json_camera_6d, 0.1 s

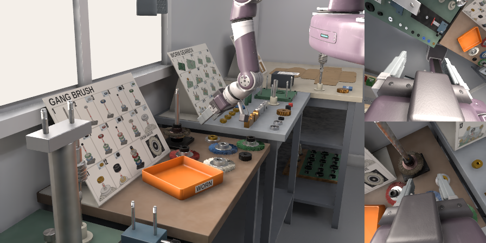R 91 -14 1397, -56 53 64, 63 -22 74, 62. L -44 -174 601, -1 96 29, 11 -29 95, 94. Base. Camera 497, 1 -96 -29
{"right": {"position": [0.091, -0.014, 1.397], "rotation": [-0.535, -0.817, 0.217, 0.635, -0.218, 0.741], "gripper": 0.062}, "left": {"position": [-0.044, -0.174, 0.601], "rotation": [-0.994, -0.041, 0.098, 0.106, -0.285, 0.953], "gripper": 0.094}, "base": [0.000, 0.000, 0.000]}

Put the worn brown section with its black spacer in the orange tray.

{"right": {"position": [0.037, -0.021, 1.396], "rotation": [-0.562, -0.808, 0.174, 0.572, -0.228, 0.788], "gripper": 0.062}, "left": {"position": [-0.044, -0.174, 0.601], "rotation": [-0.994, -0.040, 0.098, 0.106, -0.286, 0.952], "gripper": 0.094}, "base": [0.000, 0.000, 0.000]}
